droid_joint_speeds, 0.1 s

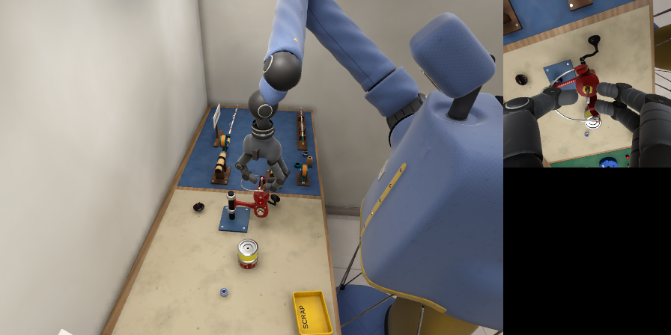R joints 128 20 -101 130 -68 28 32, 495 30 169, -1 0 -100, -99 16 1, 26, tips 0 -25 159, 15 23 160, -15 23 161. Torso joints 513. Camera 327 718 781, 22 -76 -61, -96 -28 0

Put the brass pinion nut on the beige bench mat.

[-0.06, -0.02, -0.02, 0.02, 0.01, -0.09, 0.03, 0.83, 0.000, 0.000, 0.000, 0.000, 0.000, 0.000, 0.000, 0.000, 0.000, 0.000]
